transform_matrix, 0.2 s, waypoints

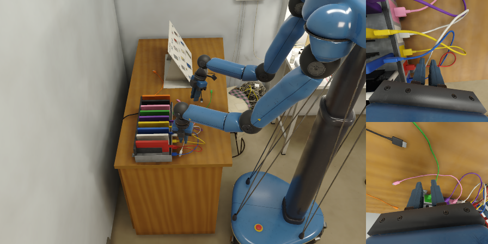R 524 -275 843, 19 17 -97, -65 76 0, 22. L 534 34 816, -1 -14 -99, -100 8 0, 14. Base. Camera 342 1067 1915, 13 -72 -68, -99 -17 -1
right matrix: -0.737 -0.648 0.194 0.524 -0.626 0.762 0.167 -0.275 -0.256 0.001 -0.967 0.843; gripper: 0.022
left matrix: -0.079 -0.997 -0.007 0.534 -0.987 0.079 -0.137 0.034 0.137 -0.004 -0.991 0.816; gripper: 0.014
base: 0.000 0.000 0.000

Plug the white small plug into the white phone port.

right matrix: -0.737 -0.648 0.194 0.524 -0.626 0.762 0.167 -0.276 -0.256 0.002 -0.967 0.843
left matrix: -0.079 -0.997 -0.004 0.533 -0.987 0.079 -0.137 0.034 0.137 -0.007 -0.991 0.803
